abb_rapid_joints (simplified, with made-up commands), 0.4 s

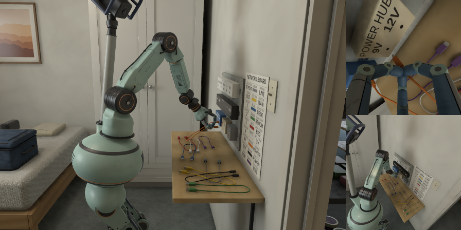R joints -24 31 117 -116 26 -37, 539 155 915, 65 -11 -75, -74 13 -66, 1, tips 0 -9 132, 9 3 134, -6 1 134. Torso joints 285. Base. Camera -144 -1226 1344, 29 93 -23, 96 -30 1
MoveAbsJ [-24.4,31.4,117.4,-115.7,26.4,-36.7], v10, fine, tool0;
g_MoveTo 0.5;
Set_thumb [0.0,-9.4,132.0];
Set_index [8.6,2.9,133.7];
Set_middle [-6.2,1.1,134.2];
Set_torso [285.2];
Set_base [0.0,0.0,0.0];

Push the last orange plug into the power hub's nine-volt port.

MoveAbsJ [-25.6,33.0,118.3,-120.7,32.9,-29.8], v50, fine, tool0;
g_MoveTo 0.2;
Set_thumb [0.0,-1.3,126.5];
Set_index [-6.3,-4.0,122.2];
Set_middle [10.8,-5.9,121.2];
Set_base [0.1,0.0,0.0];
